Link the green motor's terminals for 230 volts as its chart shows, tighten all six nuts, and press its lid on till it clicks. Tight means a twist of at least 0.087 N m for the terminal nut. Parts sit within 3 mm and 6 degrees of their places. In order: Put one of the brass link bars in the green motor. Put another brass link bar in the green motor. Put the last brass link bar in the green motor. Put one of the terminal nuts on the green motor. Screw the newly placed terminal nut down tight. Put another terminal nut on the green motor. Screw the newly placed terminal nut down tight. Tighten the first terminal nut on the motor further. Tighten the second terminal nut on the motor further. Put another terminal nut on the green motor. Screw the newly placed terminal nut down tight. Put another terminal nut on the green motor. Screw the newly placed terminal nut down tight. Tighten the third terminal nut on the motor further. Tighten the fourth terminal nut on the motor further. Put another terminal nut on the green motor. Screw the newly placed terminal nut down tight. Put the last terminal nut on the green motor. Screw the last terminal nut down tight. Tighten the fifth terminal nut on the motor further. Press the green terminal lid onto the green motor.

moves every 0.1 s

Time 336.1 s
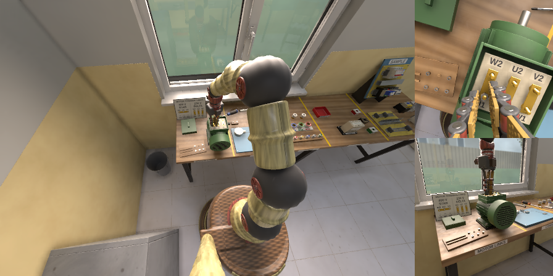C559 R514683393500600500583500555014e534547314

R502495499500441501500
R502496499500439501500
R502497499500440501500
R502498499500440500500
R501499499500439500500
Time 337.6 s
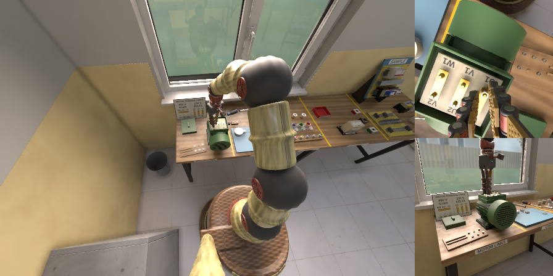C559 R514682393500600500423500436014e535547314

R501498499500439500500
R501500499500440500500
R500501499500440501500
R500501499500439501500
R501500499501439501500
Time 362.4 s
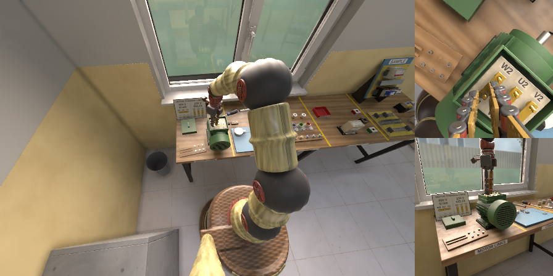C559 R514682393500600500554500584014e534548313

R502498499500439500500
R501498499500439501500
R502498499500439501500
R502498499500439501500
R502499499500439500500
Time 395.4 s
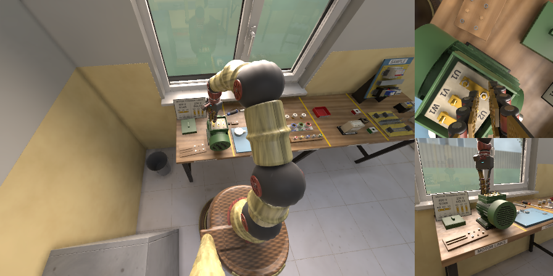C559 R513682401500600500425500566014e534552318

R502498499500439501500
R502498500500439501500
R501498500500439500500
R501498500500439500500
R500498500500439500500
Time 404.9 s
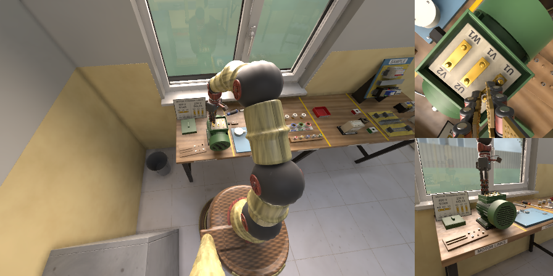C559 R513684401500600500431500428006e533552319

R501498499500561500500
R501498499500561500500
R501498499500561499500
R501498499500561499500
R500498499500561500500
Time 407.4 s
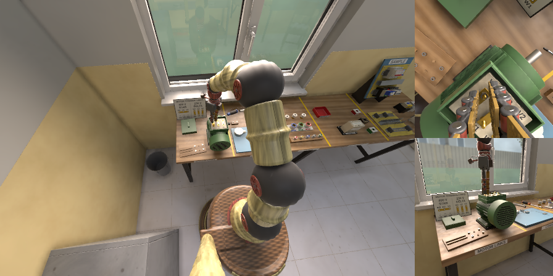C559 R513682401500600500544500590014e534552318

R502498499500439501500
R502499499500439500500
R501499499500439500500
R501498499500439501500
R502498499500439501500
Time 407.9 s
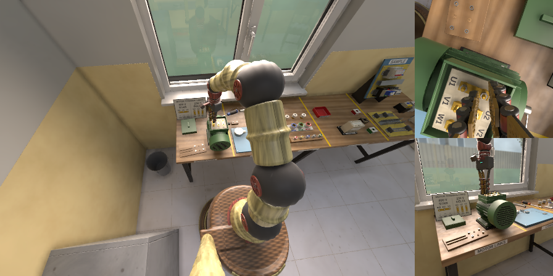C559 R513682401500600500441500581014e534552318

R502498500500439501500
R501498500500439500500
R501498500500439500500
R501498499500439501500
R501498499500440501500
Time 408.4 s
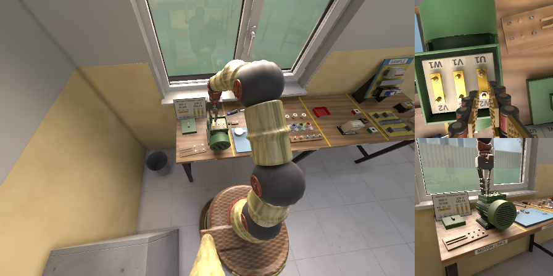C559 R513682401500600500400500495014e534552318

R501498500500440501500
R501499500501439500500
R501499500501439501500
R500499499500439501500
R500499499500439500500
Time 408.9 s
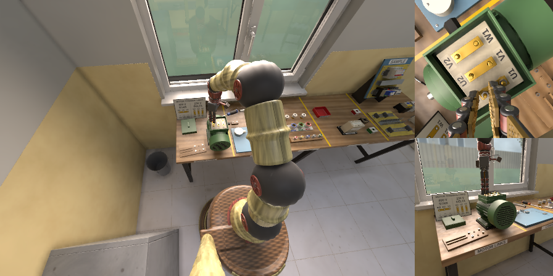C559 R513682401500600500468500405014e534552318

R500500499500439500500
R501500498500439500500
R501500498500439501500
R501500498500439501500
R501500499500443501486
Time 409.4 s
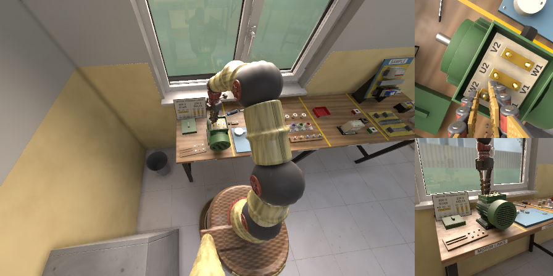C559 R513683401500600500561500421014e534552319

R501499499500464500500
R501499499501486500500
hold
hold
hold
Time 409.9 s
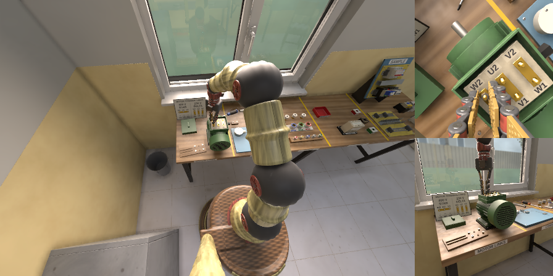C559 R513683401500600500583500445014e534552318

R501499499
hold
Re498501508
hold
hold
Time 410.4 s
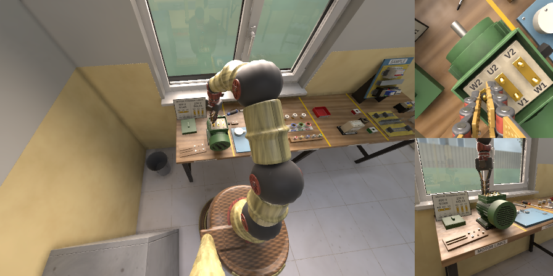C559 R513683401501600500583500444007e533552319

hold
hold
hold
R501498500500524500500
R501498500500548500500
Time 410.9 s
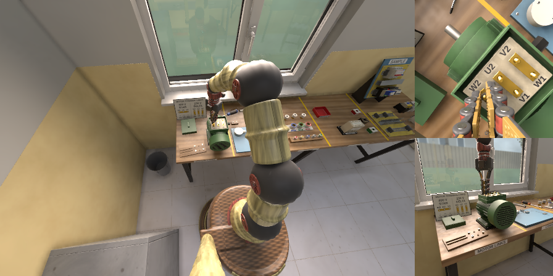C559 R513684401501600500569499428006e533552319

R501498500500560500500
R501498500500561500500
R501498499500561500500
R501498499500561500500
R501498499500561499500
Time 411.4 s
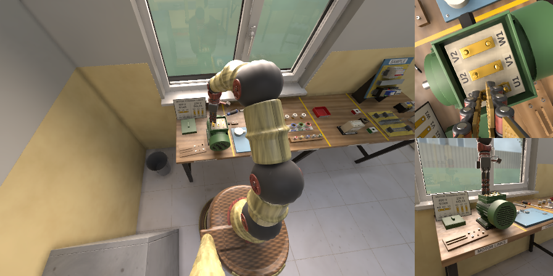C559 R513684401500600500468500405006e533552319

R501498499500561499500
R501498499500561500500
R501498499500562500500
R501498499500562500500
R501498499500561500500
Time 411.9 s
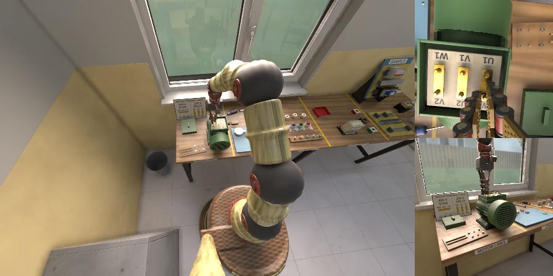C559 R513684401500600499401500485006e534552319

R500498499501561499500
R500498499500561499500
R500498499500561500500
R500498499501561500500
R500498499501561500500
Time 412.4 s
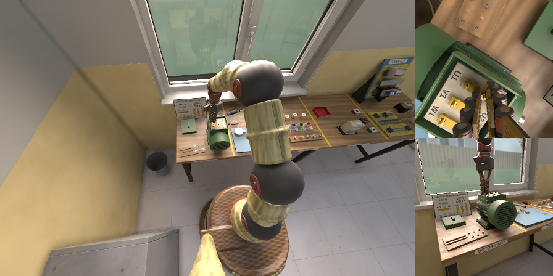C559 R513684401500600500432500574006e533552319

R500498499501561500500
R500498500500561500500
R500498500500561500500
R500498500500561500500
R500498500501560499500
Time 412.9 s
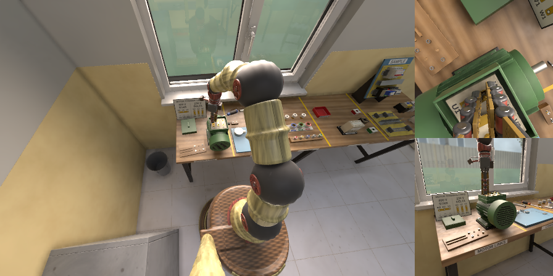C559 R513684401500600499535501594006e533552319

R500498500501560499500
R500497500500557499510
R501497500500537500508
hold
R501497499501502500500
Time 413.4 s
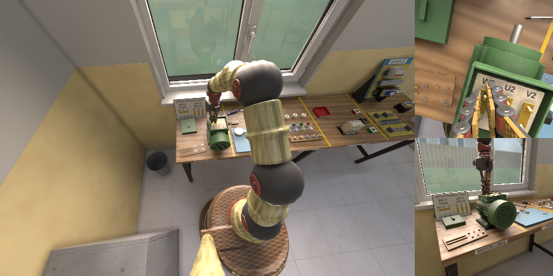C559 R513684401500600500590500544009e533552319

hold
R501498499500500500500
R501498499500496500500
R502497499500476500500
R502496498500453501500
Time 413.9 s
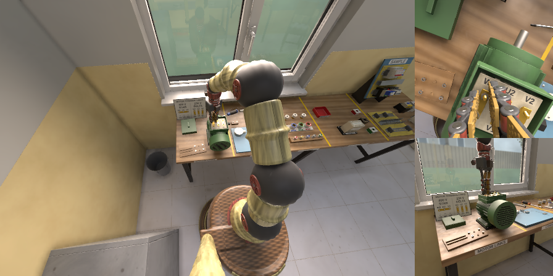C559 R513683401500600500583500556014e533552318

R502495498500442501500
R502496499500440501500
R502498499500439500500
R501499499500439500500
R501499499500439501500
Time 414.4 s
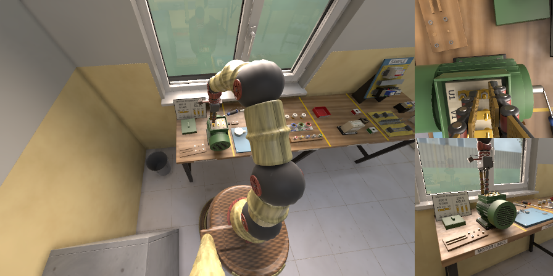C559 R513682400500600500481500598014e534551318

R502498499500439501500
R502498500500439501500
R501498500500439500500
R501498500500439500500
R501498499500439501500
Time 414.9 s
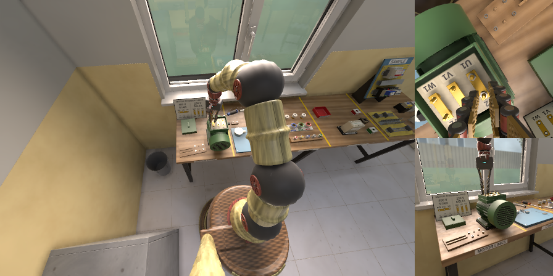C559 R513682401500600500408500538014e534552318

R501498499500439501500
R502498499500439501500
R501498500500439500500
R501499500500440500500
R500499500500439501500
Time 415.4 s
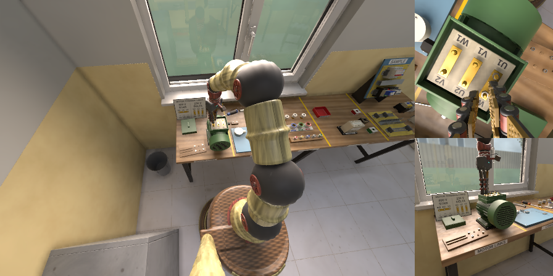C559 R513682401500600500431500428014e534552318

R500498499500439501500
R501499499501439501500
R501500498501439501500
R501501498500439500500
R500500499500439500500
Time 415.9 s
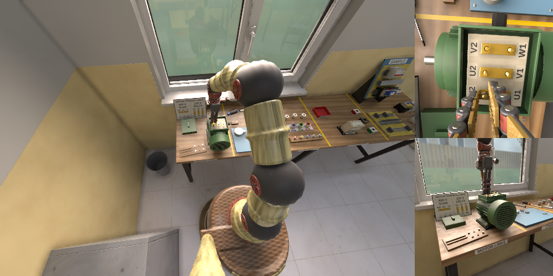C559 R513683401500600500533500405014e534552319

R500500499500440501500
R501500499500444501486
R501499499500463500500
hold
hold
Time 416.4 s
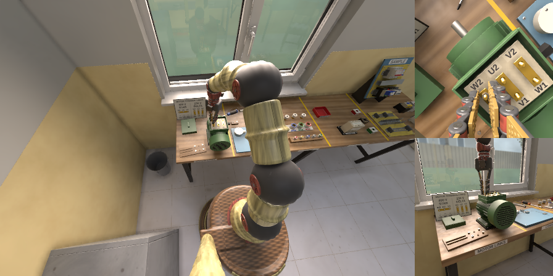C559 R513684401501600500583499445011e533552319

hold
hold
R501498499501500501500
hold
hold
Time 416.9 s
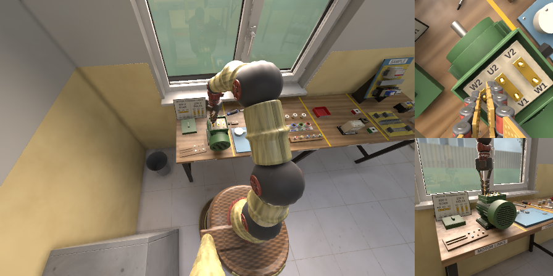C559 R513684401500600500583500445006e533552318

hold
R501498499500524500500
R501498500500548500500
R501498500500559500500
R501498500500560500500
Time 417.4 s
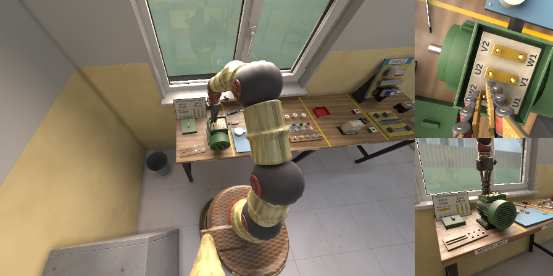C559 R513684401500600500543500410006e533552319

R501498499500560500500
R501498499500560500500
R501498499500560500500
R501498499500560500500
R501498499499560500500
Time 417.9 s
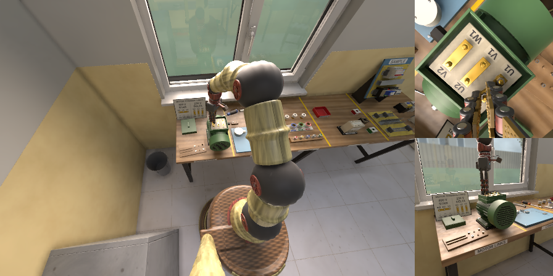C559 R513684401500600500433500426006e534552319

R501498499500560500500
R501498499500560500500
R501498499500560500500
R501498499500560500500
R501498499500560500500
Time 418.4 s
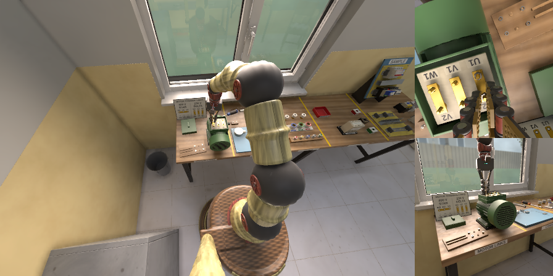C559 R513684401500600500403500524006e534552319

R500498499500560500500
R500498499500560499500
R500498499500560499500
R500498499500560500500
R500498499501561500500
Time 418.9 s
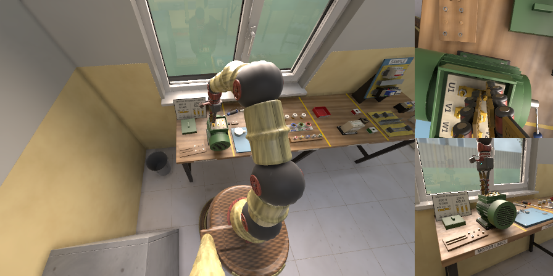C559 R513684400500600500476500597006e534552319

R500498499501559500500
R500498500500553500500
R501498500500545500500
R501498500500538499500
R501498500501532499500
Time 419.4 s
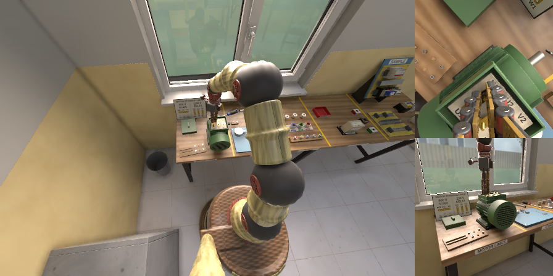C559 R513684401500600499555500584006e534552319

R501498500501525500500
R501498500501519500500
R501498500500512500500
hold
hold
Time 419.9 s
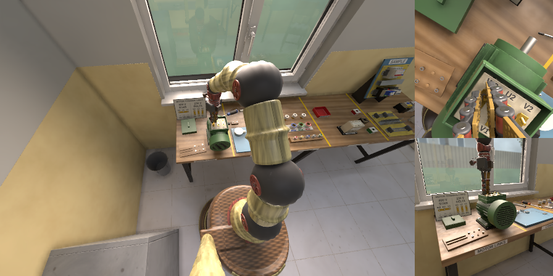C559 R513684401501600499573500569007e533552319

R501498499501500500510
R501498499501500500507
hold
hold
hold
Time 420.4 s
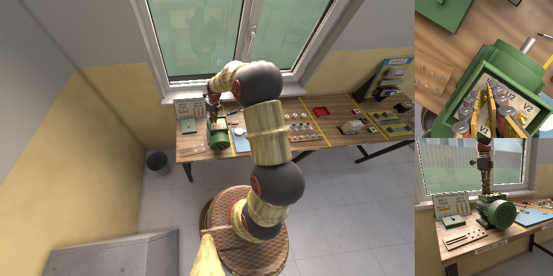C559 R513684401501600500572499569009e533552318

hold
hold
hold
R502494499
R502490499
R501487499
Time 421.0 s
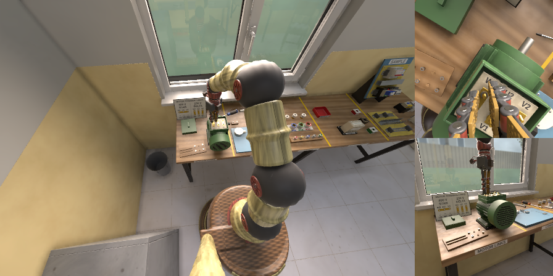C559 R513681400501600500573499569014e534551317

R501488499500498501500
R501491499500488501500
R501495498500475500500
R501498496500466500500
R502499495500461500500
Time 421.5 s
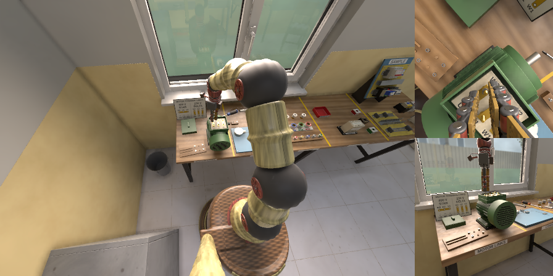C559 R513679400500600500542500591014e534550316

R503499494500458500500
R502498493500456500500
R502498493500453501500
R502498492500451501500
R503499492500451500500
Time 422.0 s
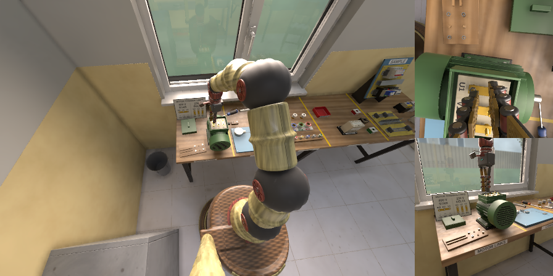C559 R514679397500600500470499595014e535549314

R503499492500451500500
R502498493500452500500
R502498493500454500500
R502499494500456500500
R502499494499459500500
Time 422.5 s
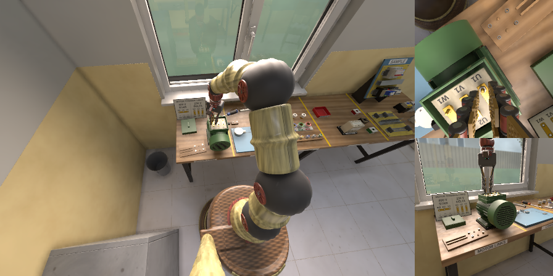C559 R514679394500600501409500541014e535547312

R502498496499463500500
R501498497500468501500
R501499498500481501500
R502498499500493500500
hold
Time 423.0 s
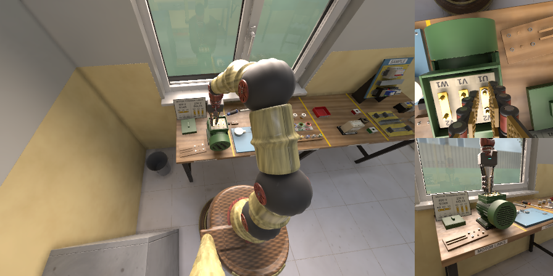C559 R514679393500600500400500498014e535547312

hold
R501504499500503500500
R501508499500506500500
R501509498500506500500
R501506499
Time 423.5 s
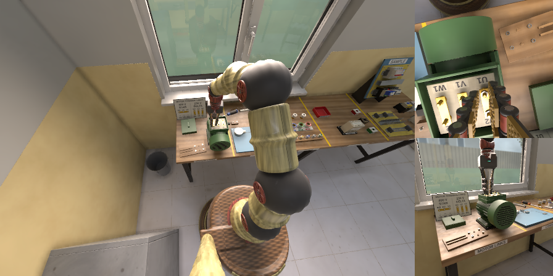C559 R514682393500600500400500504014e535548313

R501504498
R501503499501501500486
hold
hold
hold
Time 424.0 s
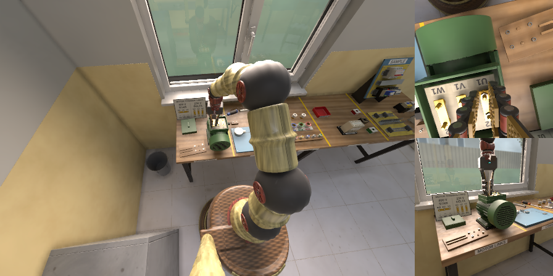C559 R514684393500600501400500505013e534549314

hold
hold
hold
Re498501508
hold
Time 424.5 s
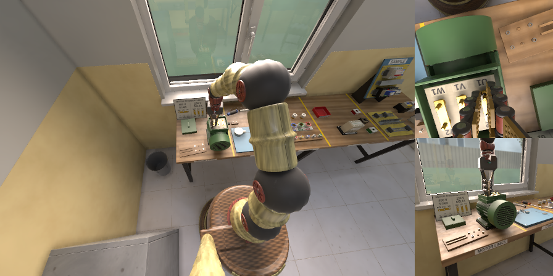C559 R514684393500600500400500505007e534549314

hold
R501498500500500501500
hold
hold
R501498500500507500500
